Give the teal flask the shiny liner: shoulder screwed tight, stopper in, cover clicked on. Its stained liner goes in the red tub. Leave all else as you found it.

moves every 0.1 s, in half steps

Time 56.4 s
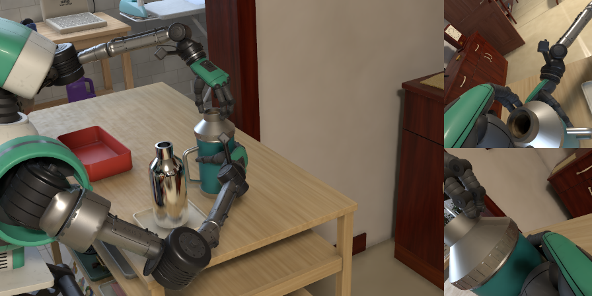C526 R490682622437520575576499564096t516490623i522606624m505601627r488601623l472599605e475675490 L489653624500600501426499567061t515491624i524415625m506415625r490460566l479461560e393622641

L504498500498600500500t501488499i499506500m500506499r500500499l500500499e597500439
L502500500498582500500t500497500i500503500m500503500r500500501l500501500
Rt496529502r501493501 L500500500500546500500t500496500i500505500m500505500
Li500501500m500500501r500500501
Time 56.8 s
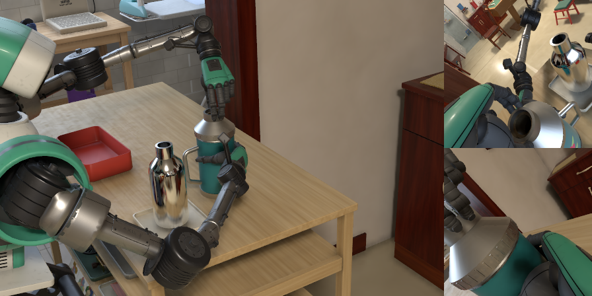C526 R490682622437520575576499565096t516490623i522606624m505601627r488601623l472599605e475675491 L490653624501600500474501597052t515486624i524419625m506419625r490460566l479461559e409621630

Lt501484498i499508499m500507498r500500498l500500499
Lt502470493i499514498m500513496r500500497l501500497
L500500500t503463489i498520497m500518495r500500497
Lt503465489r500500497l501499497
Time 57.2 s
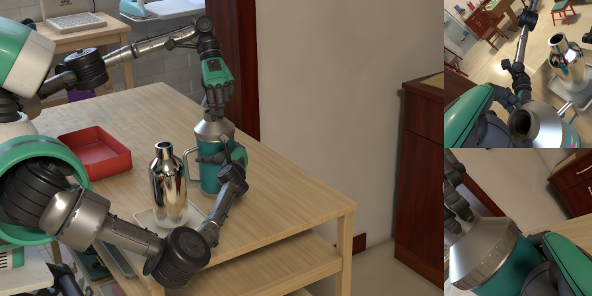C526 R490682622437520575576499564096t516490623i522606624m505601627r489601622l472599605e475675490 L490654624500600500475500597046t515482624i524420625m506421625r490460564l479461557e409621629

L500500500500488500500t504463488i498521496m499520495r500500497
L500500500500452500500t504465489m499518495r500500497l501500498
L498500500500418502500t504469491i499518497m500516496r500500497l500500498e409502560
L496500500500398500500t503473493i499515498m500513497l500500498
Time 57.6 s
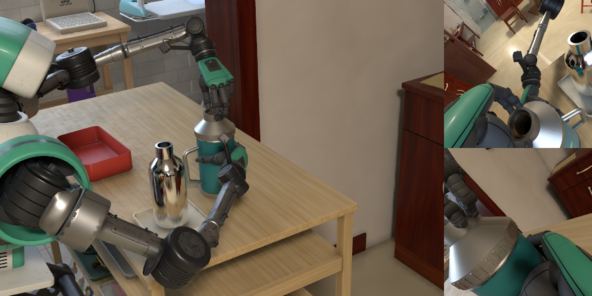C526 R490682622437520575576499565096t516490623i522606624m505601627r489601622l472599605e474674491 L489653624500600501445499583046t515482624i524421625m506422625r490460560l479461554e399622637

L498502498500392500500t502477495i499512498m500511498r500499497l500500498
L498502498498392500500t502481496i499511499m500509498l500499498e430472526
L498502498498396500500t502484497i499509499m500508499
L498504498500398500500r499499498
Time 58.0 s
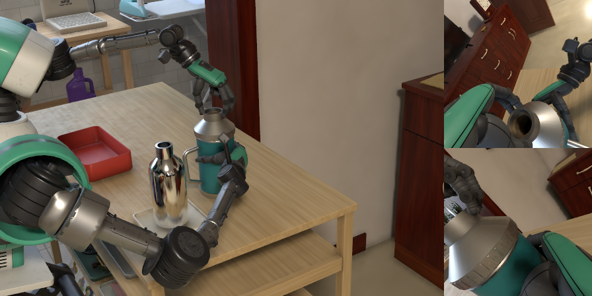C526 R490682622437520575576499565096t516490623i522606624m505601627r489601622l472599605e474675491 L489653624500600500402500519047t514483624i524421625m506421625r490459558l479460552e384616643

L500504498502398500500t503482497i499510499m500509498l500499499
L500504498502394502500t504477495i498513498m500512497r500499499e524454478
L502504498502390502500t504473494i498514498m500513497r500498499l500499499
L502504500502388502500t504472493i498515498m499514497e562460456
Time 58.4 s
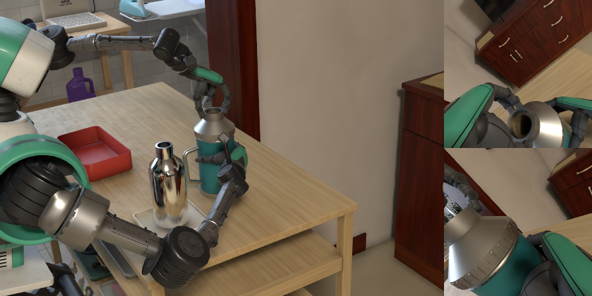C526 R490682622437520575576499565096t516490623i522606624m505601627r489601622l472599605e474674491 L489653623500600499417500445047t515483624i524421625m506422625r490458556l478459551e388608639

L502502500502388502500t504471493
L504502500502388502500
L504502500502386502500t504472493m500512497e590494430
L504502500500386502500e587492418
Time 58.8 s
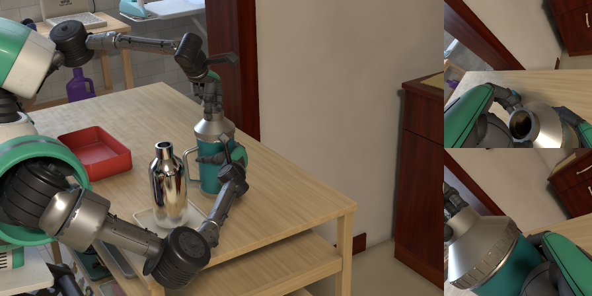C526 R490682622437520575576500565096t516490623i522606624m505601627r489601622l472599605e475675491 L489653623501600499485500401046t515483624i523422625m506422625r490457556l478458551e405603627

L504502502500388502500t504474494i499512498m500510498e585502412
L504498502502406502500t505465490i499517497m500515496
L504494500502440502500t505463488i499518496m500516495
L502494500500470502500t505463488
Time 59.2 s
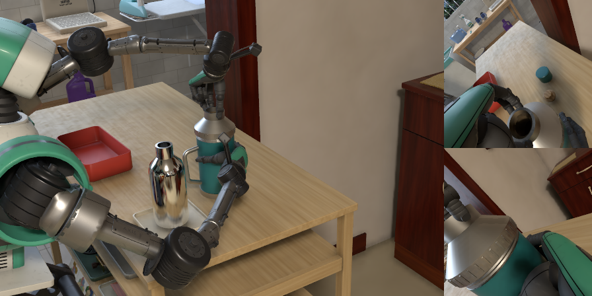C526 R490682622437520575576500565096t516490623i522606624m505601627r489601622l472599605e475675491 L490652623500600500549500413046t515483624i524422625m506422625r490457556l478458551e418606612

L500496500500488500500
Lt504465489m500516496
Lt503466490i498518497m500515496
Lt502468491i498517497m500514496
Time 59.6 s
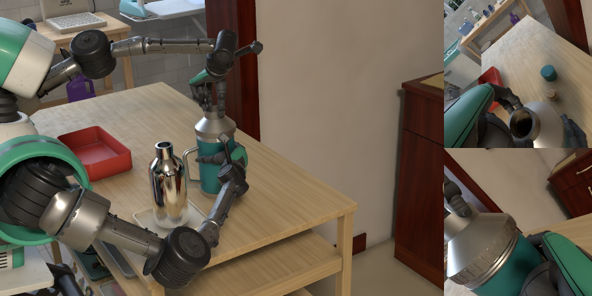C526 R490682622437520575576500565096t516490623i522606624m505601627r489601622l472599605e475675490 L490652623500600500553500415046t516482624i524421625m506422625r490457556l478458551e420606610

L500490500500502500500t502471493i498516498m500513497
L500474502500508500500t502473493i498515498m500512497
L500456502500516500500
Rt497529502r499493501 L500442500500526500500t501474493i499514497e480464502
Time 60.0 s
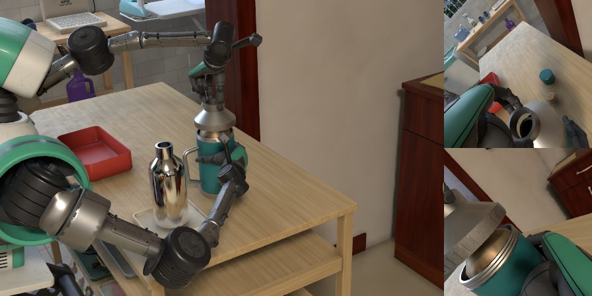C526 R490682622437520575576500565096t516490623i522606624m505601627r489601622l472599605e475675490 L490645623500600500546500411046t516482624i523421626m506422625r490457556l478458551e418604610

L498438500500530500500t501473493i499515497e476460504
L496444502500526500500t502470492i499516497m500513497
L483450512500524500500t502468491i498517497m500514496
L460456524500524500500e441458537
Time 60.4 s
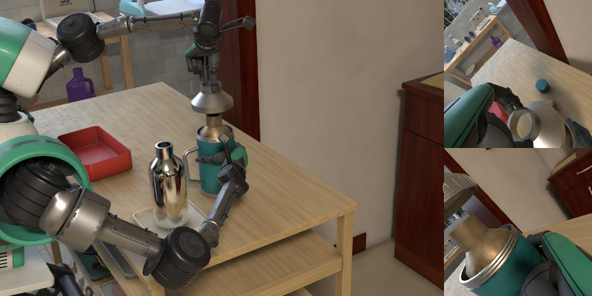C526 R490682622437520575576499565096t516490623i522606624m505601627r488601623l472599605e474675491 L488633625500600500527500404046t516482624i524421625m506422625r490457556l478458551e413596613

L437468540500528500500e412446550
L418490553500532500500e391456562
L415520556500534502500e388484570
L422552549498534502500e396514571
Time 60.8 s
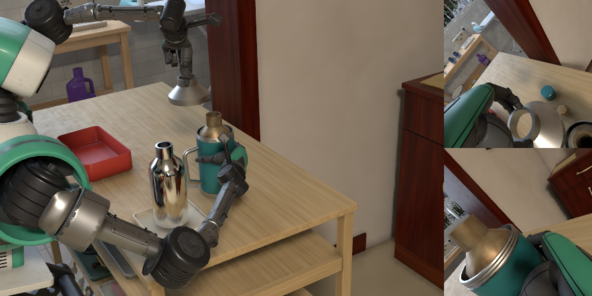C526 R490682622437520575576499564096t516490623i522606624m505601627r488601623l472599605e474675491 L471634636500600501503501400046t516482624i523421625m506422625r490457556l478458551e391588626

L435574540498534500500
L449588533500534500500
L460598526500536502500
L470604519500536502500
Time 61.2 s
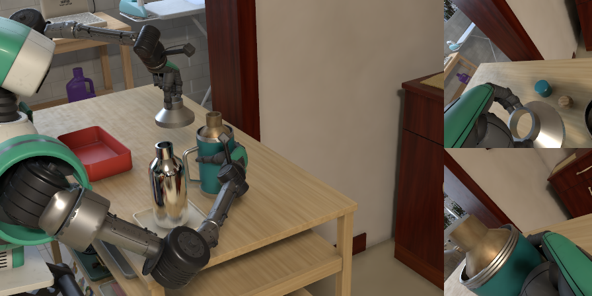C526 R490682622437520575576499564096t516490623i522606624m505601627r488601623l472599605e474675490 L461651642500600500479500402046t516482624i523421625m506422625r490457556l478458551e373597639

L477606514498534500500
L483606512498534500500
L487608509500534500500e468560523
L490608505500534498500e472558519
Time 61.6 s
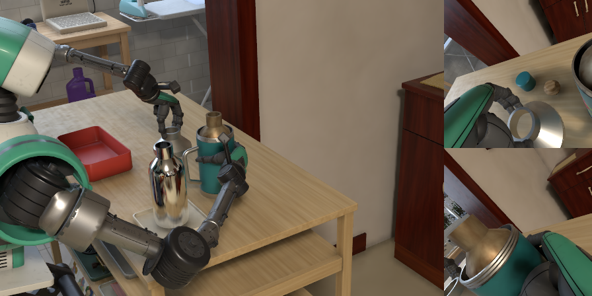C526 R490682622437520575576499564096t516490623i522606624m505601627r488601623l472599605e474675490 L457677644499600500451500413046t516482624i523421625m506422625r490457556l478458551e365610646

L494602503500532498500e477558516
L498590502500528500500e485548511
L500572502500520500500t501469491i499517497e491542507
L502550502e495532507
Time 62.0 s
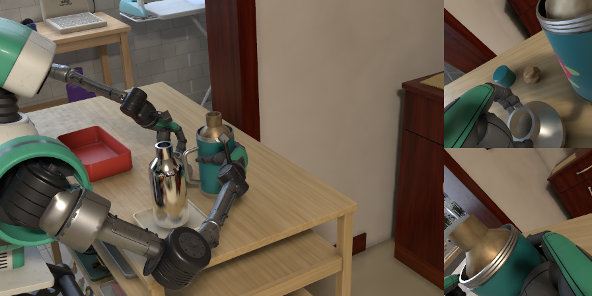C526 R490682622437520575576499565096t516490623i522606624m505601627r488601623l472599605e475675490 L456695645499600500436500423046t515482624i524421625m506422625r490457556l478458551e362621648

L502526502500502498500t500484497i499509499m500507498
Lt501500500i499500500m500501500
Lt501501500i499499500m500499500
Lt501501500i500498500m500498500
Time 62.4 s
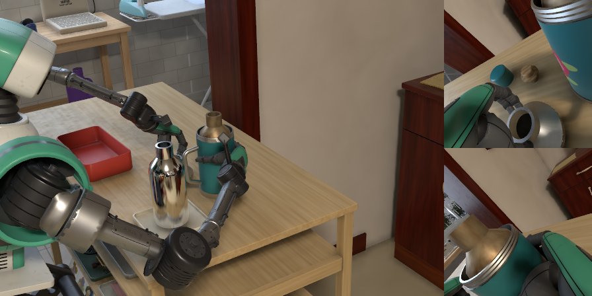C526 R490682622437520575576499564096t516490623i522606624m505601627r488601622l472599605e475675490 L456697645500600500436500423050t515485624i523420625m506421625r490457556l478458551e362623649

Lt501501500i500498500m500498500
L500502500t501502500i500497500m500498500
hold
L500488500t500508500i500493500m500494500r500501502l500501501
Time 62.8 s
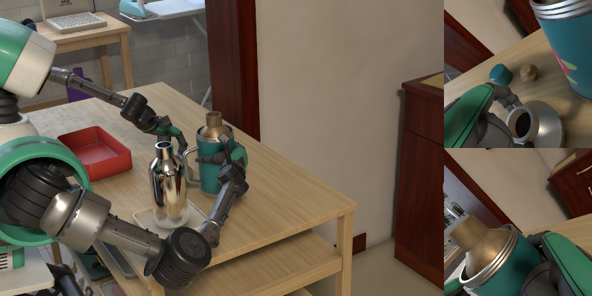C526 R490682622437520575576499564096t516490623i522606624m505601627r488601622l472599605e475675490 L456697645500600500436500423054t516487624i523417625m506418625r490457556l478458551e362623649

L500470500500502500500t499507500i500496500m500495500r500502506l501502505
L502444500500504500500t499505500i500498500m500497500r500501504l500501504
L504422498500506500500i500501500r500503504l500500504
L509406493500506500500r500502504l500501504e492470495
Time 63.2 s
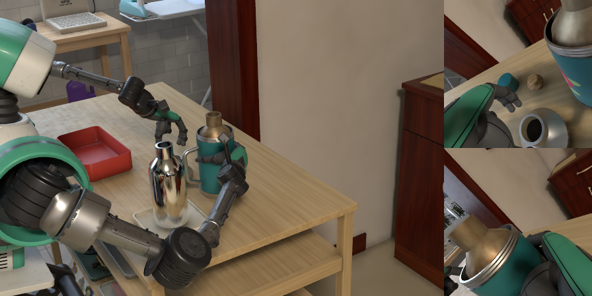C526 R490682622437520575576499564096t516490623i522606624m505601627r488601622l472599605e475675490 L457684644500600500434501425064t515493624i523413625m506414625r490460561l478460556e359621648

L517400490500506500500l501501504e503466494
L529402483500508500500t500499500l501501503e521464492
L540408476498508502500r500500502e535462491
L550412472498506502500t500498500i500501500r500499502e545458488
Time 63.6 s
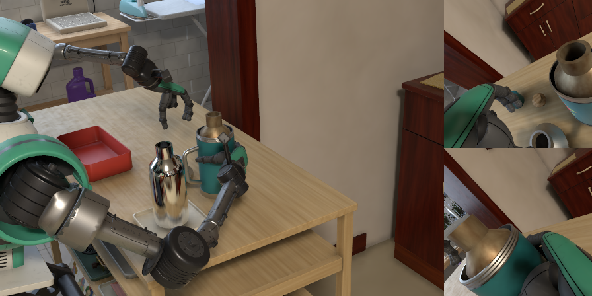C526 R490682622437520575576499564096t516490623i522606624m505601627r488601623l472599605e474675491 L464663640500600500430500429064t515492624i523414625m506414625r490461565l479461559e363613647

L557420465500506500500t500489500i500506500m500505500r500499500e557458483
L565428460500508500500t500497500i500502500m500502500r500499501e564460478
L572436455500508500500t500492500i500504500m500504500r500499500e572464474
L574452455500506500500t500503500i500501500m500501500r500500501e572468470
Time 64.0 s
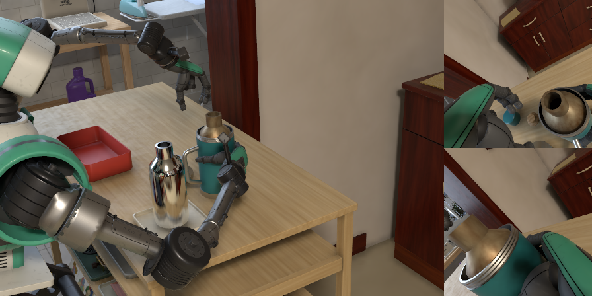C526 R490682622437520575576499564096t516490623i522606624m505601627r488601623l472599605e475675490 L478648631500600500426499433052t515485624i523418625m506418625r490460566l479461559e376604642

Rr501493501 L572470455500506500500i500501500
L559488465500504498500
L540506476500504498500
L521510490
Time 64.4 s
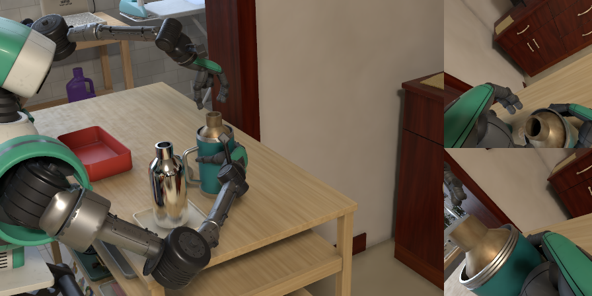C526 R490682622437520575576499564096t516490623i522606624m505601627r489601622l472599605e475675490 L489646624499600500424499435056t515489624i523418625m506418625r490460566l479461559e389601636

L508508497
hold
hold
hold
hold
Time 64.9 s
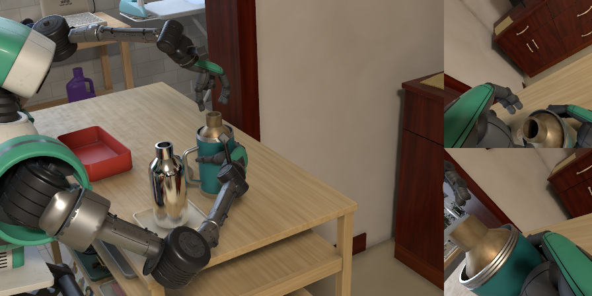C526 R490682622437520575576499564096t516490623i522606624m505601627r489601622l472599605e475675490 L490647624500600500424500435056t515489624i523418625m506418625r490460566l479461559e390602636

L500512500
L500524498
L500534498
L500536498t500497500i500503500m500503500
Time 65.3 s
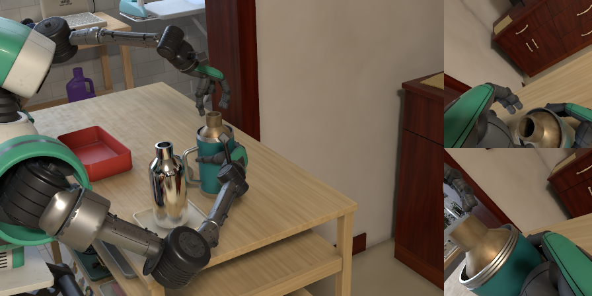C526 R490682622437520575576499564096t516490623i522606624m505601627r489601622l472599605e475675490 L490651623500600500424500435056t515489624i523418625m506418625r490460566l479461559e390603636

L500534500t500491500i500508500m500508500
L500524500t500488500i500512500m500512500
L500514500t500489500i500512500m500512500
Lt500499500i500501500m500501500
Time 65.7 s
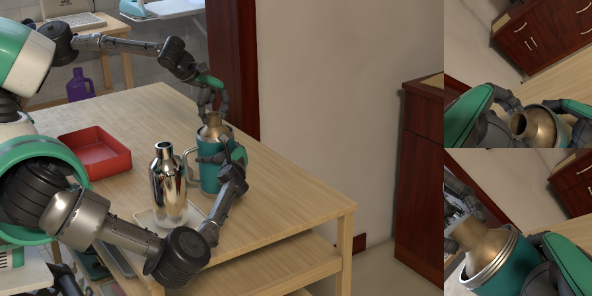C526 R490682622437520575576499564096t516490623i522606624m505601627r489601622l472599605e475675490 L490657623500600500424500435037t515480625i524428626m506429625r490460566l479461559e390605637

Lt501490498i500503499m500502499r500500498l500500499
Lt502479495i499507498m500506497r500500497l500500497
Lt502476493i499511497m500510496l501500497
Li499512497m500510496r500500497
L500498500t502476493i498514497m500513496r500500497l501499498
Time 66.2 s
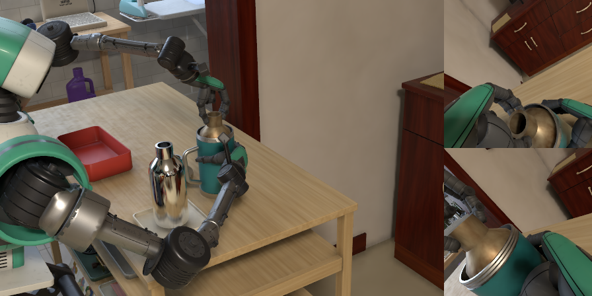C526 R490682622437520575576499564096t516490623i522606624m505601627r489601622l472599605e475675490 L489657623500600500424500435034t515477624i524428625m506429625r490460563l479461556e390605637

L500486500l501499498e498488496
L500470500r500500497l500500498
L500442500502502500500l500500498
L500420500500504500500r500500497l500500498
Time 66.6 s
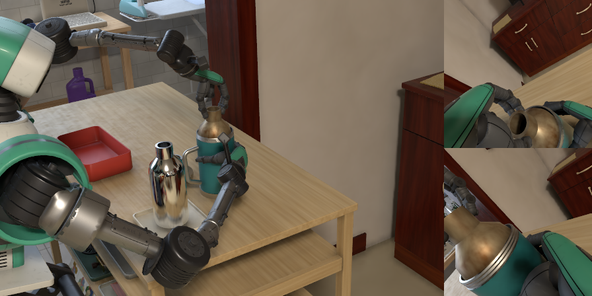C526 R490682622437520575576499564096t516490623i522606624m505601627r489601622l472599605e474674490 L489653623500600500424500435034t515478624i524429625m506429625r490460560l479460554e390603636

L502402500500504500500
L500396498500504500500r500499498l500499498e500464480
L500392498500504500500e500460476
L500392500500504500500e506464475
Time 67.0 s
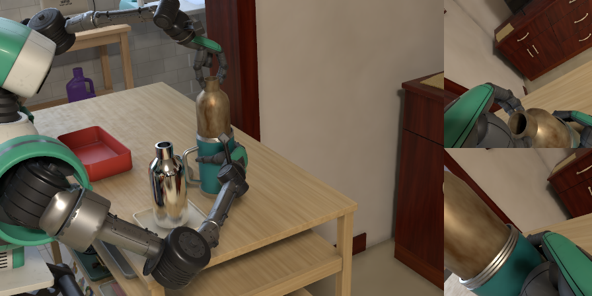C526 R490682622437520575576499564096t516490623i522606624m505601627r489601622l472599605e475675490 L489629623500600500422500438034t515478624i524429625m506429625r491459557l479459552e390596633

L500400500500504500500r499499499l500499499e508468475
L498412500
L492434503500502500500
L483456510r500498499
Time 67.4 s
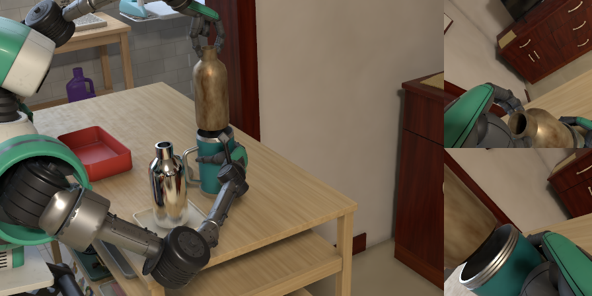C526 R490682622437520575576499564096t516490623i522606624m505601627r489601622l472599605e474674491 L489611623500600500420500439034t515478624i524429625m506429625r490459556l478459551e391590628

L460476524500502500500
L437490538
L420502549500502500500e423516541
L412510554500504500500e413522540
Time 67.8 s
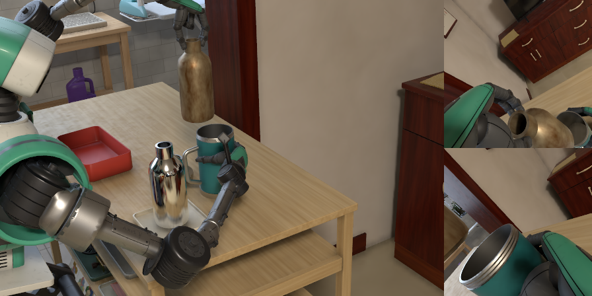C526 R490682622437520575576499564096t516490623i522606624m505601627r489601622l472599605e474674491 L477608631500600500419500441034t515478624i524429625m506429625r490457556l478458551e380592634

L410516552e413530538
L410520552500504502500e417538533
L410518552e416544527
L410522552e420548521
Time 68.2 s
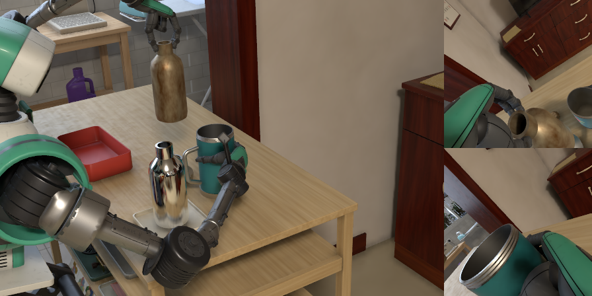C526 R490682622437520575576499564096t516490623i522606624m505601627r489601622l472599605e474674490 L457612643500600500418501443034t515478624i524429625m506429625r490457556l478458551e361600642

L412524552498504500500e421546513
L412524552
L412526552500504502500
L412528552
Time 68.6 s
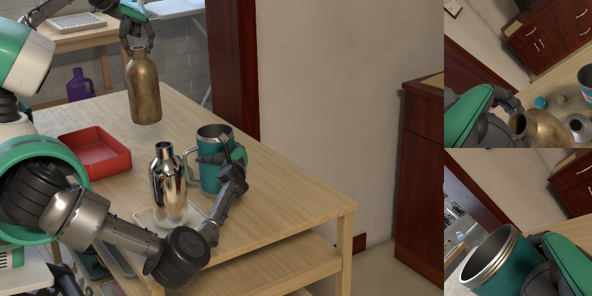C526 R490682622437520575576499564096t516490623i522606624m505601627r489601622l472599605e475675490 L438618654501600500417501445034t515478624i524429625m506429625r490457556l478458551e343612645

L414528550500502502500
L414528550500504500500
L414530550
L414532550500502502500
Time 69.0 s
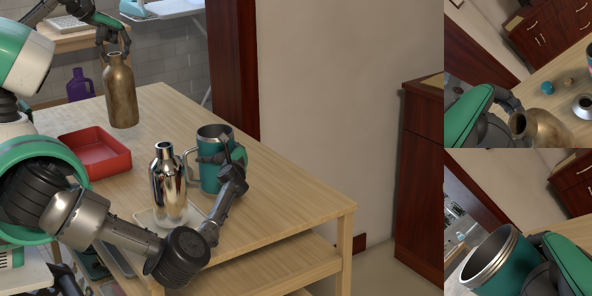C526 R490682622437520575576499564096t516490623i522606624m505601627r489601622l472599605e475675490 L418625665501600500416501446034t515478624i524429625m506429625r490457556l478458551e329625642

L414534552500504502500
L416536550
L422536547500502500500e463552473
L431536540500502500500
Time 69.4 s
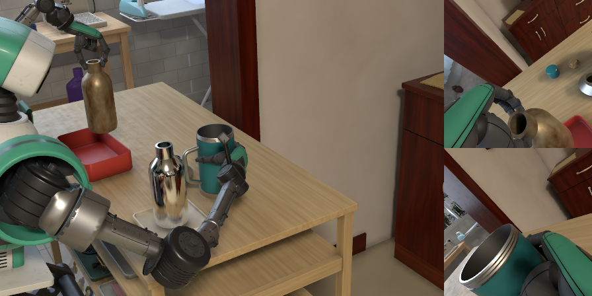C526 R490682622437520575576499564096t516490623i522606624m505601627r489601622l472599605e475675490 L400633676500600500414500448034t515478624i524429625m506429625r490457556l478458551e319636637

L450530530500502500500
L470526519
R500504500 L487514509
hold
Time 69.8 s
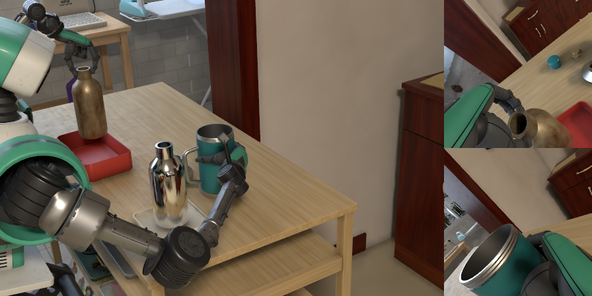C526 R490682622437520575576499564096t516490623i522606624m505601627r489601622l472599605e475675490 L392639681500600500414500449034t515478624i524429625m506429625r490457556l478458551e316641634

hold
hold
hold
L493510493
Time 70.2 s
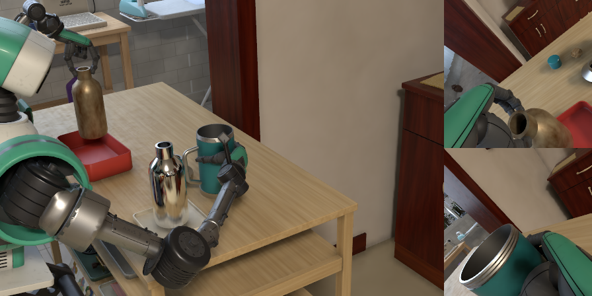C526 R490682622437520575576499564096t516490623i522606624m505601627r489601622l472599605e475675490 L392639681500600500414500449034t515478624i524429625m506429625r490457556l478458551e316641634

L489526487
L489542489
L495554494
L500558498e486528479
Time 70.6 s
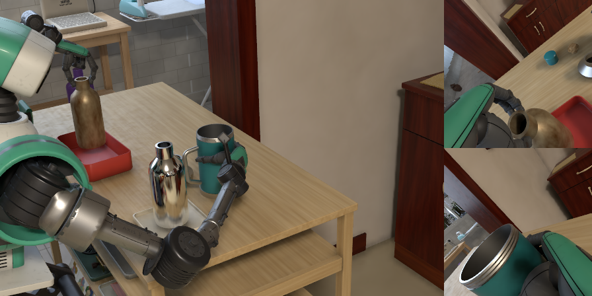C526 R490682622437520575576499564096t516490623i522606624m505601627r489601622l472599605e475675490 L390648679500600500414500449034t515478624i524429625m506429625r490457556l478458551e312646629

Rt498529502i498473505r499493501 L500554500
L500540500
L500528500
L500518500
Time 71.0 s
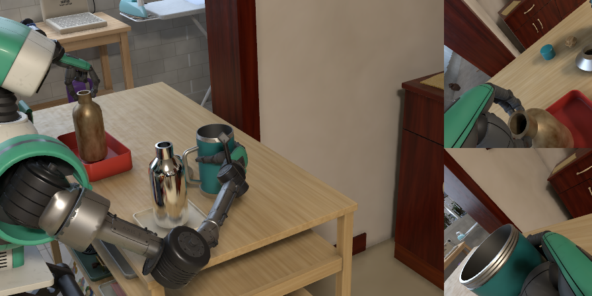C526 R490682622437520575576499564096t516490623i522606624m505601627r488601622l472599605e474675490 L390657679500600500414500449034t515478624i524429625m506429625r490457556l478458551e310650626

L500514500t501481496i499510498m500509498
Lt500494499i500504499m500503499
L500502500498502500500t500501500i500499500m500499500
Lt500501500i500498500m500499500
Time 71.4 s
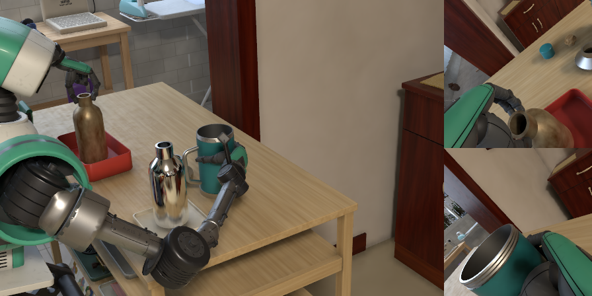C526 R490682622437520575576499564096t516490623i522606624m505601627r488601622l472599605e474675491 L390659679500600500414500449035t515479624i524428625m506429625r490457556l478458551e309650626

L502502500500500500500t500501500i499498500m500498500
Lt500502500i500498500m500498500
L500500500
L500496500t501503500i500497500m500497500
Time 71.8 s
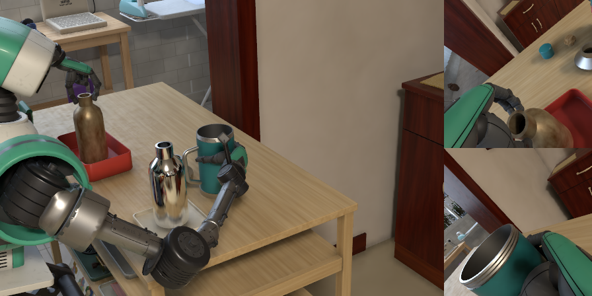C526 R490682622437520575576499564096t516490623i522606624m505601627r488601622l472599605e474675491 L390659679500600500414500449041t515481624i524425625m506426625r490457556l478458551e309650626

L500480500500504500500t500508500i500492500m500491500r500501502l500501501
L500462500500510500500i500493500r500502506l500502505
L504458496500512500500m500495500r500501505l500501504
L513464485500512500500r500501503l501501506
